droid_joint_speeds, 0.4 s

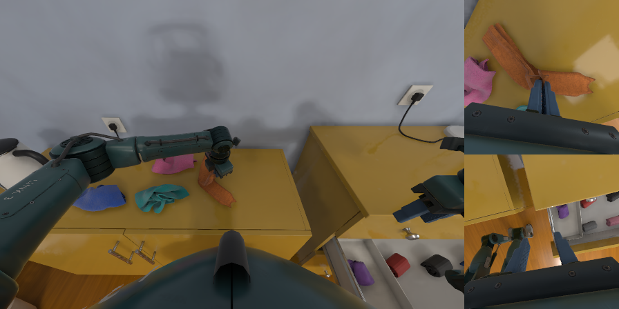R joints 55 112 -49 139 101 -81 33, 260 -383 482, 9 0 -100, -1 -100 0, 45. L joints 76 18 -92 88 62 -86 16, 507 58 328, 23 13 -97, -79 -55 -26, 4. Torso joints 427. Base. Head 0 43. Camera 112 0 797, 73 0 -68, 0 -100 0

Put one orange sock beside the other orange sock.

[0.00, 0.00, 0.00, 0.00, 0.00, 0.00, 0.00, 0.59, -0.19, -0.05, -0.04, 0.06, -0.07, 0.05, 0.24, 0.97, 0.000, 0.000, 0.000, 0.000, 0.00, 0.00]
